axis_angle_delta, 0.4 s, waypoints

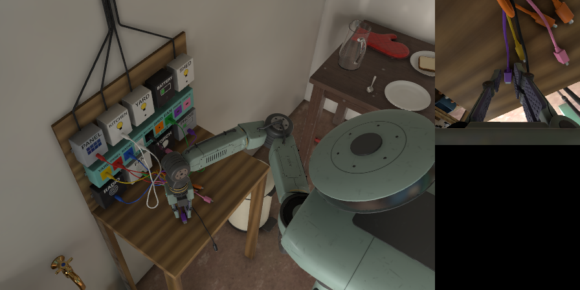R 616 62 33, -3 2 -100, -57 -82 0, 25. Base. Camera 81 568 1250, 39 -51 -77, -80 -60 0

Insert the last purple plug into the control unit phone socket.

position: 0.0 0.0 -1.0; rotation: -0.64 -0.76 0.06 0.8
